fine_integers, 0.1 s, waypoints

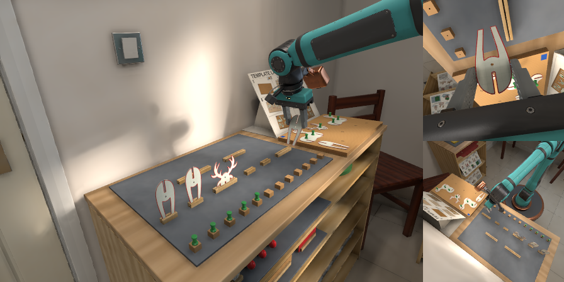R 614 -41 126, 8 -32 -94, 98 20 1, 48. Base. Camera 47 573 377, 83 -43 -35, -48 -88 -6
61374,-4080,12568,18090,22160,-2880,4815,0,0,0

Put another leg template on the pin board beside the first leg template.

61805,-10038,12375,23405,18489,-2761,4417,57,-34,1
